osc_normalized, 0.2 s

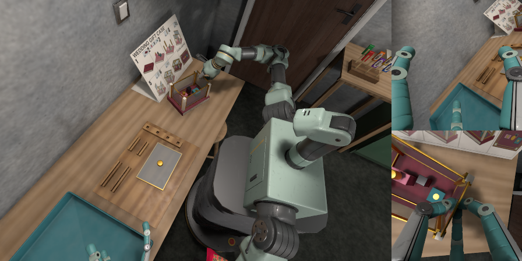R 386 -505 136, 36 -22 -91, -58 -81 -3, 0, tips 0 -9 146, 6 4 146, -5 4 146. L 458 337 322, 68 -73 -7, -73 -68 -10, 142, tips 0 82 147, 71 -41 147, -71 -41 147. Camera 332 302 928, 1 -50 -86, -96 -24 13

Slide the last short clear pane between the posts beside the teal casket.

[-0.002, 0.000, -0.058, 0.000, 0.000, 0.000, 0.90, 0.000, 0.000, 0.000, 0.000, 0.000, 0.000, 0.000, 0.000, 0.000, 0.000, 0.000, 0.000, 0.000, 0.000, 0.000, -1.00, 0.000, 0.000, 0.000, 0.000, 0.000, 0.000, 0.000, 0.000, 0.000]
